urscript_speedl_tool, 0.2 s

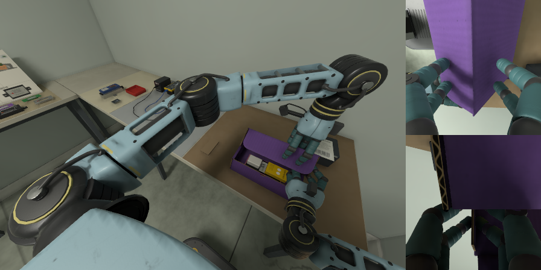R 338 394 228, 58 7 82, -82 -1 58, 0, tips 19 -7 131, 19 7 130, -19 8 130, -19 -6 130. L 283 330 259, -3 100 -4, 58 5 82, 61, tips 18 38 131, 19 -39 131, -19 -40 131, -19 38 131. Base. Camera 511, 0 72 70, 100 0 0

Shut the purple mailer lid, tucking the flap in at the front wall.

speedl(in_tool([0.000, -0.002, -0.011, 0.00, 0.00, 0.00]), a=5) # right
rq_move(255) # right
set_thumb([0.000, -0.051, 0.016]) # right
set_index([0.000, 0.066, 0.025]) # right
set_middle([0.000, 0.076, 0.030]) # right
set_ring([0.000, -0.056, 0.020]) # right
speedl(in_tool([0.000, 0.000, 0.000, 0.00, 0.00, 0.00]), a=5) # left
rq_move(116) # left
set_thumb([0.000, 0.000, 0.000]) # left
set_index([0.000, 0.000, 0.000]) # left
set_middle([0.000, 0.008, -0.003]) # left
set_ring([0.000, 0.000, 0.000]) # left
set_base([0.000, 0.000, 0.00])
